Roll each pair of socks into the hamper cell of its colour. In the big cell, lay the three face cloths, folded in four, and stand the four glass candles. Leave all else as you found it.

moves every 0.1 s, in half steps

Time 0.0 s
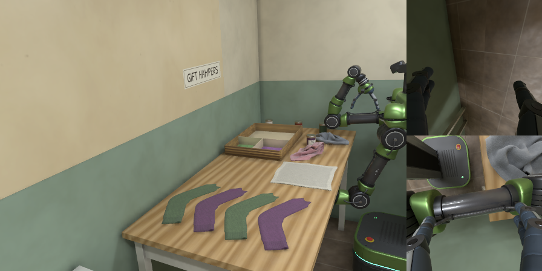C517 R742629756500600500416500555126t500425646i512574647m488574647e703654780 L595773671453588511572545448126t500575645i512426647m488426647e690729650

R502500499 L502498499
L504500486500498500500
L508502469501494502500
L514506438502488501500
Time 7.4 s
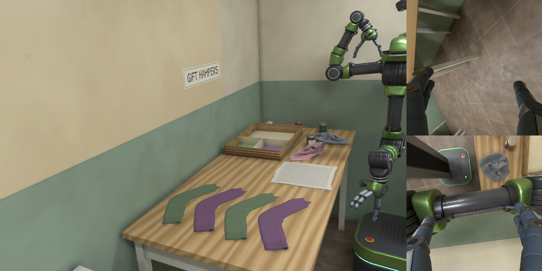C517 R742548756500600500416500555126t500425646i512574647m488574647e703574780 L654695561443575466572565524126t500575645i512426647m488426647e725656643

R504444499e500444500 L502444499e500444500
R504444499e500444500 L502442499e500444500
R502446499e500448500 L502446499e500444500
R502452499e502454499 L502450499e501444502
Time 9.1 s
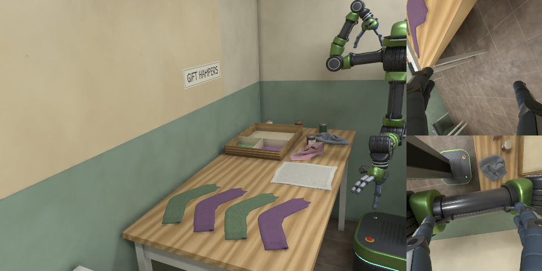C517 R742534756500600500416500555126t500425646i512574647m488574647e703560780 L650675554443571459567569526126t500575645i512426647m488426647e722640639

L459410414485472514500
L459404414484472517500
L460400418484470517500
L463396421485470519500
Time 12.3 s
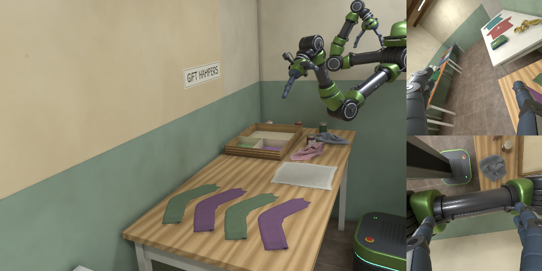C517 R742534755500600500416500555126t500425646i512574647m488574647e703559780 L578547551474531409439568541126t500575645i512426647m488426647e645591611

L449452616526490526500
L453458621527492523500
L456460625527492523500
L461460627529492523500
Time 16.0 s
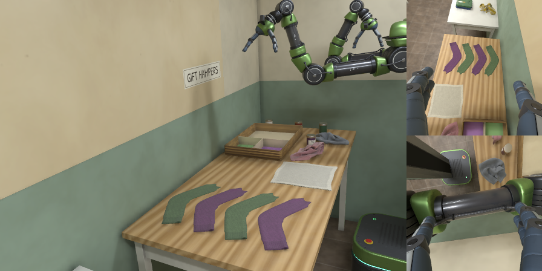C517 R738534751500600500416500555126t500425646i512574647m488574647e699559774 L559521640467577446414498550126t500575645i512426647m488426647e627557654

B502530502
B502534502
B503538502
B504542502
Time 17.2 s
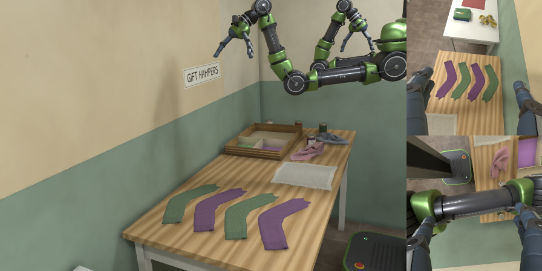C517 R698534700500600500415500553126t500425646i512574647m488574647e658559723 L522521585468577445412498548126t500575645i512426647m488426647e589557601

B505566503
B505567503
B505568504
B505568504
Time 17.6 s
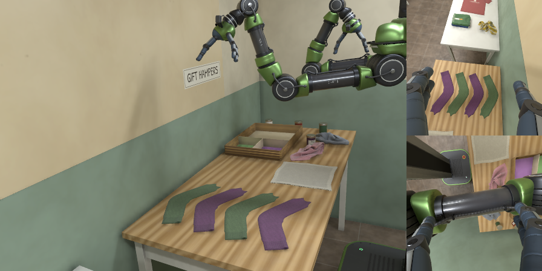C517 R679534676500600500415500552126t500425646i512574647m488574647e640559698 L504521559468577445412498547126t500575645i512426647m488426647e572557575

B505568503
B505568503
B505567504
B505566504
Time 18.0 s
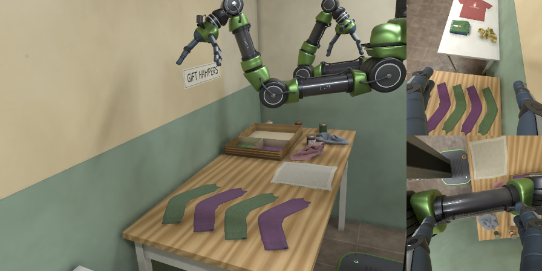C517 R661534651500600500414500551126t500425646i512574647m488574647e621559673 L487521532469577445411498546126t500575645i512426647m488426647e555557550

B505565503
B505564503
B505562503
B505559503
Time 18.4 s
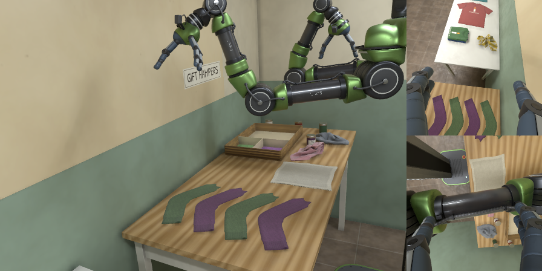C517 R644534627500600500414500550126t500425646i512574647m488574647e604559650 L471521507470577444411498545126t500575645i512426647m488426647e539557525

B505557503
R505500503 B504554503
B504551503
B503547503
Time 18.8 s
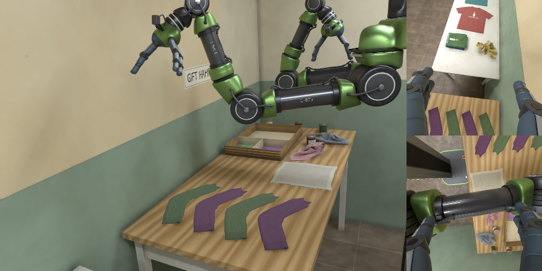C517 R630534607500600500413500549126t500425646i512574647m488574647e590559629 L458521485470577444411498545126t500575645i512426647m488426647e525557504

B503544502
B503540502
B503536502
B502532502
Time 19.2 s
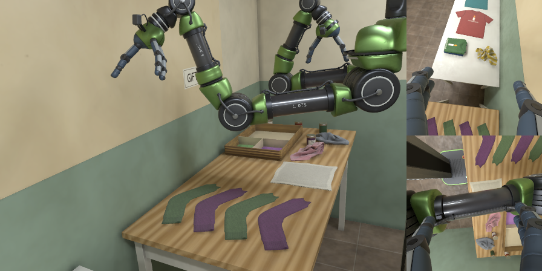C517 R619534592500600500413500549126t500425646i512574647m488574647e579559614 L448521469471577444410498544126t500575645i512426647m488426647e516557489

B502528501
B502523501
B502518501
B501513501
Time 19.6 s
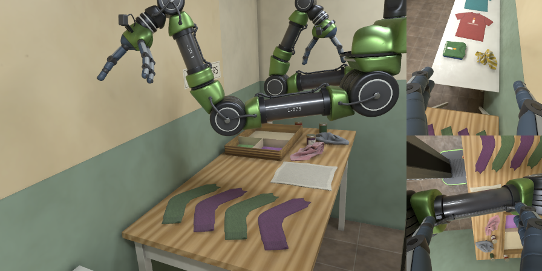C517 R613534583500600500413500549126t500425646i512574647m488574647e573559605 L443521459471577444410498544126t500575645i512426647m488426647e510557479

B501508500
B500504500
hold
hold
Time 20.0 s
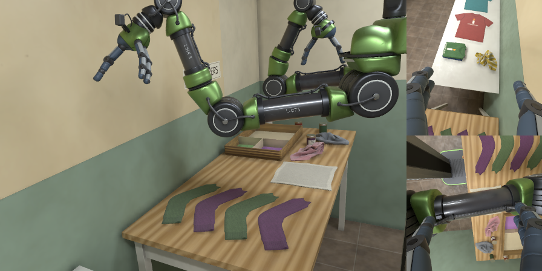C517 R612534582500600500413500548126t500425646i512574647m488574647e572559603 L442521458471577444410498544126t500575645i512426647m488426647e509557477

hold
hold
R504494499496500493500 L501504504500502500500
R506490498492500486500 L502508508499504498500
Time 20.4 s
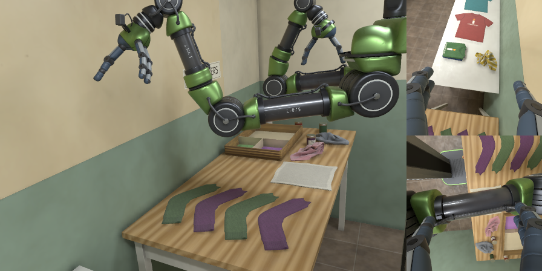C517 R612534581501600499413501548126t500425646i512574647m488574647e571559603 L442521458471577444410498544126t500575645i512426647m488426647e509557477

R504484501486500473500 L502514516501506498500
R501480504482500466500 L502518520501508498500
R495476505480500458500 L501522525503508497500
R490474507477500456500 L499526525503510495500
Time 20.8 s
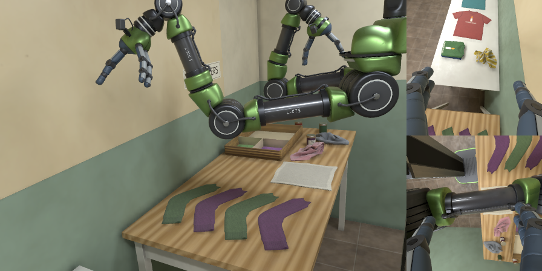C517 R612531581518598491414520548126t500425646i512574647m488574647e572564603 L441524461470578445412499547126t500575645i512426647m488426647e509559478

R486472508477500455500 L499526525503510495500
R482472509477500455500 L498526523501510496500
R480472510477500455500 L498526523501508496500
R477474513477500455500 L499526525501508496500
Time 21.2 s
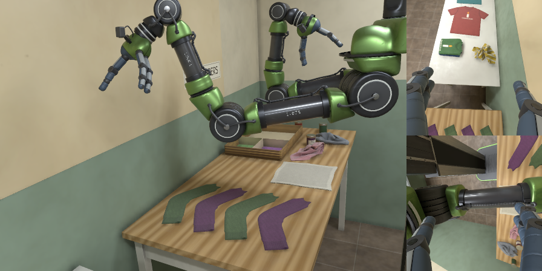C517 R610527582542588478423547543126t500425646i512574647m488574647e574571602 L441529464469579448414501552126t500575645i512426647m488426647e510562479

R471476514477500455500 L499526525503508495500
R467476517477500455500 L499526525503510495500
R464478519477498455500 L499526525503510497500
R462478519477498455500 L501526525501510498500
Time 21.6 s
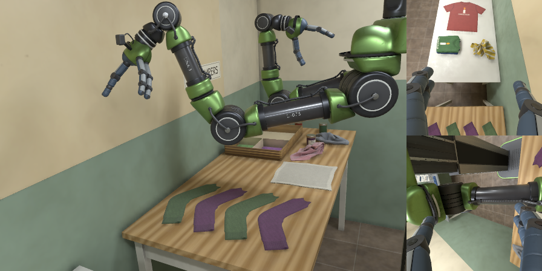C517 R605522585562572468438570535126t500425646i512574647m488574647e576579601 L440533469469581450417502556126t500575645i512426647m488426647e510565480

R467478517479500454500 L501526525501510496500
R477476513479500454500 L501526525503510495500
R490472509479500454500 L501526525503508495500
R497466505479498454500 L503526524503508495500
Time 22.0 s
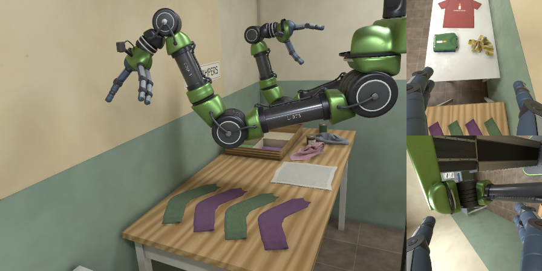C517 R600518587578549461458587525126t500425646i512574647m488574647e579586599 L439538473468582453420504560126t500575645i512426647m488426647e511567481

R501464504479498454500 L503526524503508495500
R501462504479498454500 L503526524501510496500
R496462507477500455500 L503526526501510498500
R492462508477500455500 L503526526503510497500
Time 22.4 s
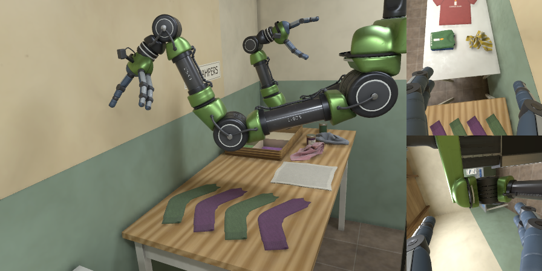C517 R600511587587523457481597514126t500425646i512574647m488574647e582593598 L439543476468583455423505564126t500575645i512426647m488426647e512570482

R485462513476498453500 L503526526503510495500
R482464516478498452500 L503526524503508495500
R476466517478498452500 L505526524503508495500
R472468518479498454500 L505526524503508495500
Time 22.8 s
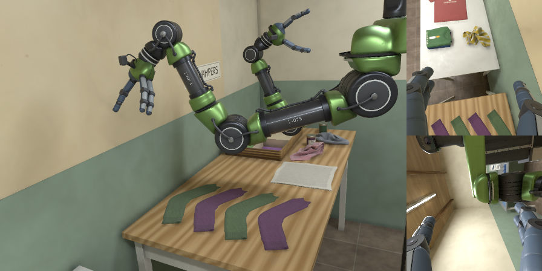C517 R597505590590494457507600501126t500425646i512574647m488574647e587601595 L439547481468585458427506568126t500575645i512426647m488426647e513573483

R467470522479498454500 L505526526503510495500
R463474523477498455500 L505528526501510496500
R459478526476498453500 L507528525501510496500
R456482527476498453500 L507526525503508495500
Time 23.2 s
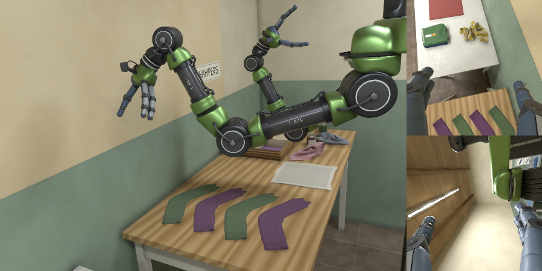C517 R591500593585467460531594489126t500425646i512574647m488574647e591607593 L440552485468586460431507572126t500575645i512426647m488426647e514576484

R450486531479496454500 L507526525503508495500
R447492532479496454500 L507526525503508495500
R445496532477496455500 L507526525503510495500
R443502533476498453500 L507526525503510497500
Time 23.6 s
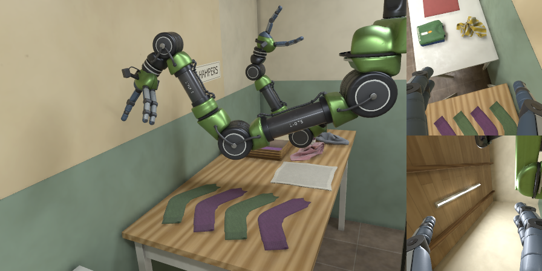C517 R582498599574442467554581479126t500425646i512574647m488574647e597613590 L440556489469587463434508575126t500575645i512426647m488426647e515578486

R441506533476498453500 L509526524503510497500
R437512536477498455500 L510526522503508495500
R436518537477498455500 L511526524503508495500
R434524537477496455500 L509526524503508495500
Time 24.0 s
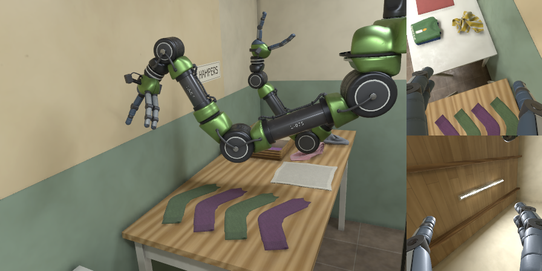C517 R571499604557421477573562470126t500425646i512574647m488574647e602619588 L441561492469589466438509578126t500575645i512426647m488426647e517581486

R434530537477496455500 L509526524503510495500
R436534537477496455500 L509526524503510495500
R438536538477494455500 L511526524503510495500
R440538538475492455500 L511526524503508495500
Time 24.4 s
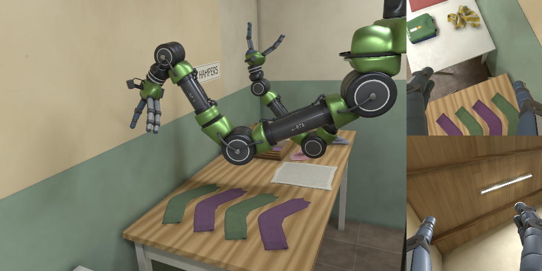C517 R559503611536407489586537466126t500425646i512574647m488574647e609624585 L442565497470590469443509582126t500575645i512426647m488426647e518584487

R440540540473490456500 L513524523503508495500
R442546537473490456500 L513526523503508495500
R444552537474490458500 L513526523503508495500
R445558534474490458500 L513526523503510495500
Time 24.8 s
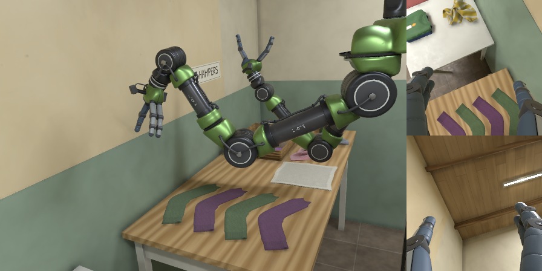C517 R549510617513401505594510467126t500425646i512574647m488574647e614628582 L444570500471591471447510584126t500575645i512426647m488426647e519586488

R447564534472490458500 L513524523503510495500
R448568531472490458500 L513526523503510495500
R452574528472492458500 L515526523503508495500
R454578528472492458500 L515526523503508495500
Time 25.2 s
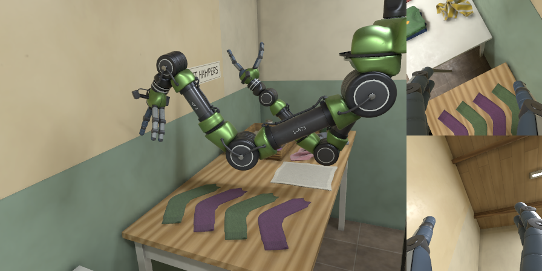C517 R540521623489403520595484472126t500425646i512574647m488574647e620631579 L446574504472592474452510587126t500575645i512426647m488426647e521589489

R458576526469488463500 L515524523503508495500
R462570527466484468500 L515524523503508495500
R462562527462482475500 L515526523503510495500
R464558527459480480500 L514526521503510495500
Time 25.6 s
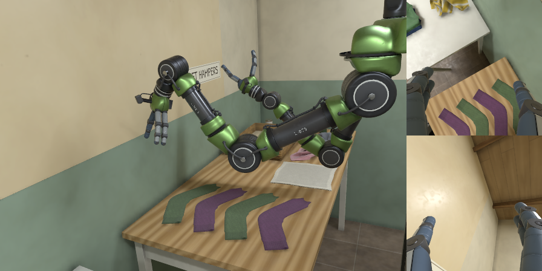C517 R532533628470412536591462484126t500425646i512574647m488574647e624633577 L448578508473593476456510589126t500575645i512426647m488426647e523591489

R465556524456480485500 L516526520503510495500
R467556524456478485500 L517524522503508495500
R468556519454480486500 L517526522503508495500
R467560517454480486500 L517524522503508495500
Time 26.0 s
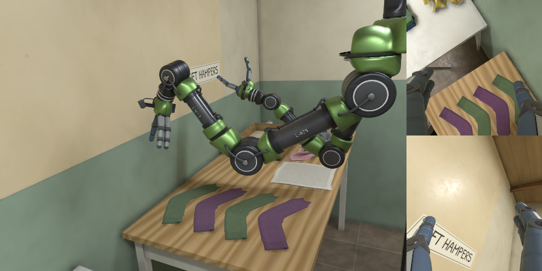C517 R526543632458425551588454505126t500425646i512574647m488574647e624633577 L450583511475594479461510591126t500575645i512426647m488426647e524594490

R469562515454482484500 L519524522503508495500
R472562512456484485500 L518522520503508495500
R481544507468488488500 L514518515
R490526503 L508510508501504498500
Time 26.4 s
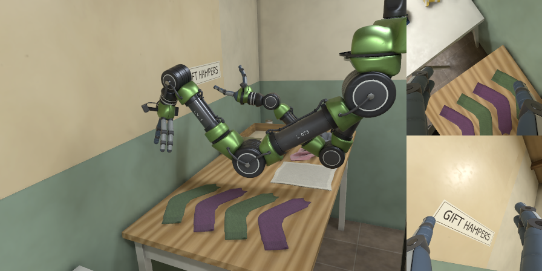C517 R521553635448442563583451524126t500425646i512574647m488574647e624633576 L452587515476595481465510593126t500575645i512426647m488426647e526596491

L505502503
hold
hold
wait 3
R504496501
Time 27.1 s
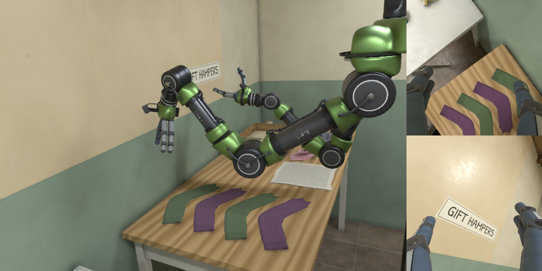C517 R520554635446445564582450527126t500425646i512574647m488574647e624633576 L453587515477596482466510593126t500575645i512426647m488426647e526596491

R506496500
hold
hold
hold
R496520499486496496500 L508506506499502498500
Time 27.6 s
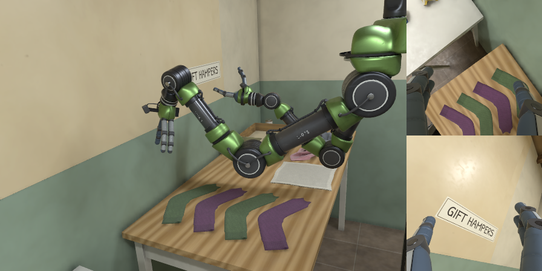C517 R521554635446445564582450527126t500425646i512574647m488574647e624633577 L453587515477596482466510593126t500575645i512426647m488426647e526596491

R487544499472492489500 L512514513501506498500
R481564499460488484500 L517522518503508495500
R481572497456488483500 L520524519503508495500
R482576495453488482500 L520524521503508495500
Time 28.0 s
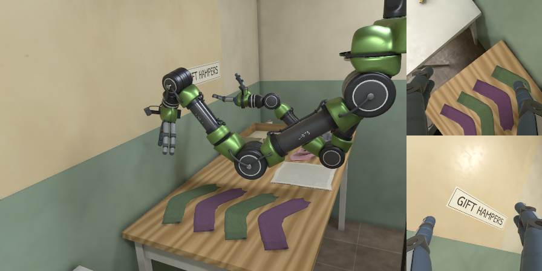C517 R518563635439461569577451540126t500425646i512574647m488574647e624633576 L454590518478596483469509595126t500575645i512426647m488426647e528598491

R485578490453490480500 L520524521503508495500
R488578487454490478500 L520524521503508495500
R493578483454492478500 L520524521503508495500
R497580480454492478500 L522524519502510493500
